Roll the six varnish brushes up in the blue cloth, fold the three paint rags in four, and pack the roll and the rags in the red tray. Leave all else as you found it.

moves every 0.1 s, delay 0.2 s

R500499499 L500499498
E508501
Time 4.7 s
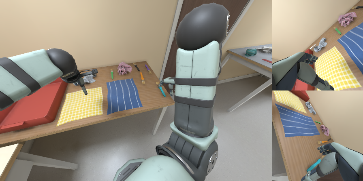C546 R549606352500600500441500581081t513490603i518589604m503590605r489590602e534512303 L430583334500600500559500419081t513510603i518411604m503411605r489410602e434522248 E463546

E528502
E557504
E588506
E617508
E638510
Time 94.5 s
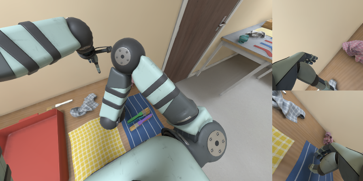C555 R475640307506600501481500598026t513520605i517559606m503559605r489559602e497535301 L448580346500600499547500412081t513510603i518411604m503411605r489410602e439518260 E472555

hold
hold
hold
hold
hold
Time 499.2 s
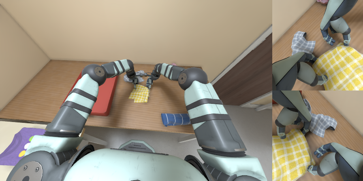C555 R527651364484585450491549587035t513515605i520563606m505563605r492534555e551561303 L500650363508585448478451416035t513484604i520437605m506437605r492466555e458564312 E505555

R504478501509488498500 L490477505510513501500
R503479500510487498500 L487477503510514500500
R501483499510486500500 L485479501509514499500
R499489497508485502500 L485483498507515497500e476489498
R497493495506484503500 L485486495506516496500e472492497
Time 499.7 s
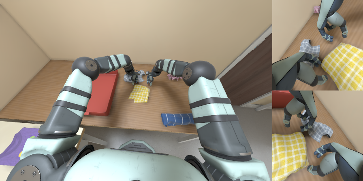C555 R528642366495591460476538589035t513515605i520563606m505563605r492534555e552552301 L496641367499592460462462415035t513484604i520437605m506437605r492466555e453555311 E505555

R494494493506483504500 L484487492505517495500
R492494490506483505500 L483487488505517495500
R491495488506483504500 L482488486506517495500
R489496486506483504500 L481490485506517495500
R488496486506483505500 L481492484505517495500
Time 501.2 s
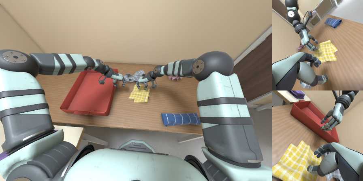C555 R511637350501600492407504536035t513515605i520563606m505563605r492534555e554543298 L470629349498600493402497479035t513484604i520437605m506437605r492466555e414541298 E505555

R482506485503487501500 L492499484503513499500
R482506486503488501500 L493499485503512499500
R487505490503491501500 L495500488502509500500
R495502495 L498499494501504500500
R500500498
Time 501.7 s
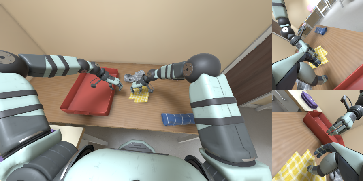C555 R500641343500600499401500512035t513515605i520563606m505563605r492534555e547545299 L465629341500600499400500504035t513484604i520437605m506437605r492466555e410539294 E505555

hold
hold
hold
R498503499
R494508498
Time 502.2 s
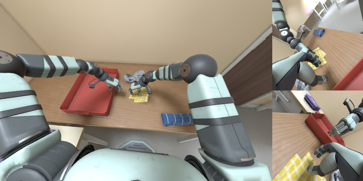C555 R499642342500600500400500508035t513515605i520563606m505563605r492534555e546545299 L464628340500600500400500508035t513484604i520437605m506437605r492466555e410538294 E505555

R492512498
R493513498
R494513498500500500500
R495514498
R497513498
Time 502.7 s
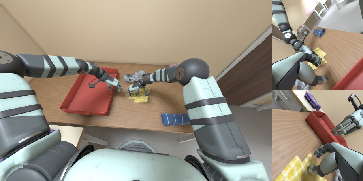C555 R495647342500600500400500508035t513515605i520563606m505563605r492534555e544549300 L464629340500600500400500507035t513484604i520437605m506437605r492466555e410539294 E505555

R499511498
R500506498
R500501498
hold
hold
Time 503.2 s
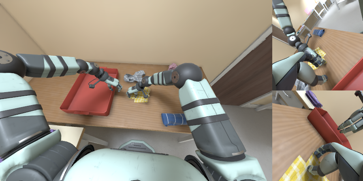C555 R494653342500600500400500508035t513515605i520563606m505563605r492534555e543555301 L464629340500600500400500507035t513484604i520437605m506437605r492466555e410538294 E505555

hold
hold
R501499500
hold
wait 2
R501502499
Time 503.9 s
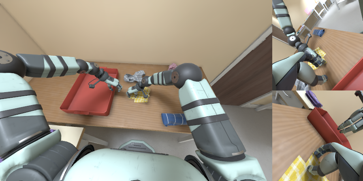C555 R494653342500600500400500508035t513515605i520563606m505563605r492534555e543555301 L464629340500600500400500507035t513484604i520437605m506437605r492466555e410538294 E505555

R501504499
hold
R501500498
hold
hold
hold
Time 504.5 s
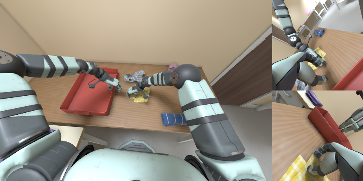C555 R494654342500600500400500508035t513515605i520563606m505563605r492534555e543556301 L464629340500600500400500507035t513484604i520437605m506437605r492466555e410538294 E505555

R501500499t500501499
R501501499
R501502499
R501502499
hold
hold
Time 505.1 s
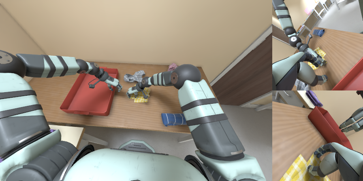C555 R494655342500600500400500508035t513516604i520563606m505563605r492534555e543556301 L464628340500600500400500507035t513484604i520437605m506437605r492466555e410539294 E505555

R500502499
hold
R501502498t499501501
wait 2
R501502499500500500500
Rt500503500i500497500m500498500
Rt500506500i500494500m500495500
Ri500494500
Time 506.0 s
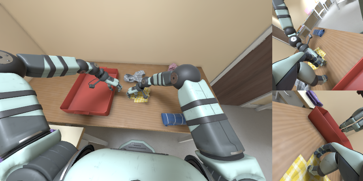C555 R494655342501600500400501508035t513516605i520563606m505563605r492534555e542556302 L464629340500600500400500507035t513484604i520437605m506437605r492466555e410539294 E505555

R502502498t500506500i500493500m500495500
R501502498t500506500i500493500m500495500
Rt500506500i500493500m500495500
R500501498t500507500i500493500m500495500
Rt500507499i500493499m500495500
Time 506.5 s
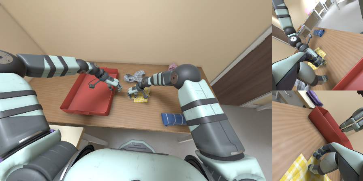C555 R494655342501600500400501508023t513519605i520554606m505556605r492534555e542556301 L464629340500600500400500507035t513484604i520437605m506437605r492466555e410539294 E505555

Rt500508499i499493499m500495500
Rt500507499i499494499m500495500
Rt500506500i500495500m500495500
R501502499t500505500i500496500m500495500
Rt501506500i500496499m500495500
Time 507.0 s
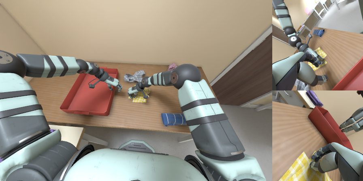C555 R494655342501600500400501508006t512527605i520543605m505549605r492534555e542556301 L464629340500600500400500507035t513484604i520437605m506437605r492466555e410539294 E505555

Rt500507500m500494500
R500502498t500507500m500494500
Rm500498499
Rt501513495i498496498m500495497r500500499
R500502499t503520492i497493497m499492495r500500497
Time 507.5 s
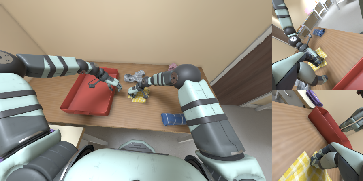C555 R494655342501600500400501508000t512532606i520538604m505541606r492534555e542556302 L464628340500600500400500507035t513484604i520437605m506437605r492466555e410539294 E505555

Rt503524489i496491496m499490494
R501501498
Rm499491495r500500498
R502501498t503520491r500500498
Ri496494497r500500498
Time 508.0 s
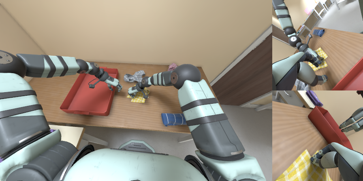C555 R494655342501600500400501508000t512537604i520536604m504539605r492534552e542556301 L464629340500600500400500507035t513484604i520437605m506437605r492466555e410539294 E505555

R502502498r500500498
Ri496492496r500500498
Rr500501498
R502502499
Rr500501499
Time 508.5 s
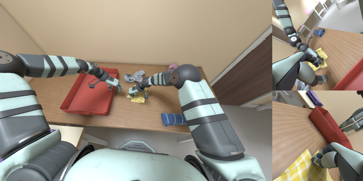C555 R494655342500600500400500508000t511539604i518538604m505539605r492534549e543556301 L464628340500600500400500507035t513484604i520437605m506437605r492466555e410539294 E505555

R503502498r500501499
hold
hold
R503503498
R503502498
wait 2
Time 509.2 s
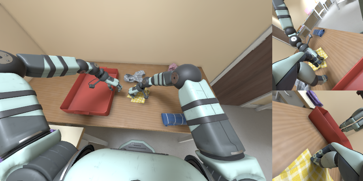C555 R495655342500600500400500508000t513540604i521537604m505539605r492536547e543556301 L464629340500600500400500507035t513484604i520437605m506437605r492466555e410539294 E505555

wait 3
R502497499500500500500
R503493499
R503490499
R503488499i496493497
R503487501500502500500
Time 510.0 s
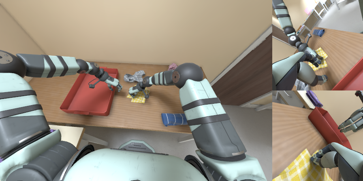C555 R496653342500600500400500508000t513540604i521537604m505539605r492536547e543555301 L464629340500600500400500507035t513484604i520437605m506437605r492466555e410539294 E505555

R504487502500505500500
R505488502500506500500t500497501i499505502m501503501r500499502
R506488503500506500500r500499505
R506488504500506500500r500499506
R507490505500506500500t500499500i499500500m500500499r500499505
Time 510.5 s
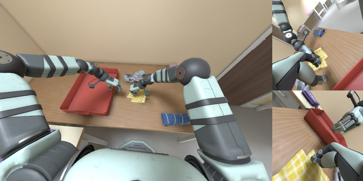C555 R497647343500600500401500515000t513539604i521540605m505540605r492535548e544549300 L464628340500600500400500507035t513484604i520437605m506437605r492466555e410538294 E505555

R507491505500505500500i500499500m499500500
R507492504500504500500
R504495502500503500500t501500499
Ri500501500
hold
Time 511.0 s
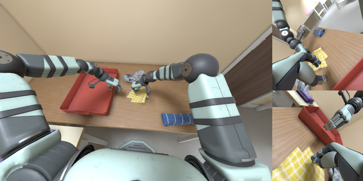C555 R501642346500600500403501524000t512538604i520541605m505542606r492534554e547544298 L464629340500600500400500507035t513484604i520437605m506437605r492466555e410538294 E505555

Rt501501499i501500500m500500499r500500499
Ri501501500
Rt500496500i502507502m500506501
Rt500485501i502516502m500515502r500500501
Rt500478501i502522502m500517501r500500502
Rt500481500i501518500m500516500
Rt500489500i499511499
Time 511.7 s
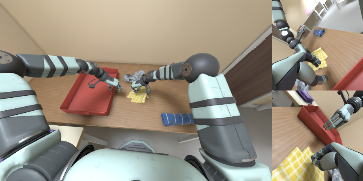C555 R500642346501600500403501525000t512534603i521545607m504547606r492534554e547544298 L464629340500600500400500507035t513484604i520437605m506437605r492466555e410538294 E505555

Rt500496500
Ri499501499
Ri499500499
hold
Rt500501501i499499500m501499499
hold
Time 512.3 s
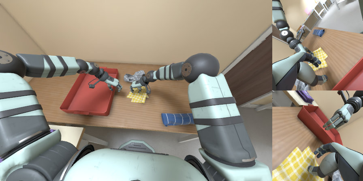C555 R500642346501600500403501525035t512515604i520563605m505563606r492534555e547544298 L464629340500600500400500507035t513484604i520437605m506437605r492466555e410538294 E505555

hold
R497500497500501500500
R492502496500502499500
R490503496500502498500
R490504496500503498500
R490505496499503498500
R491506496499503498500e495506501
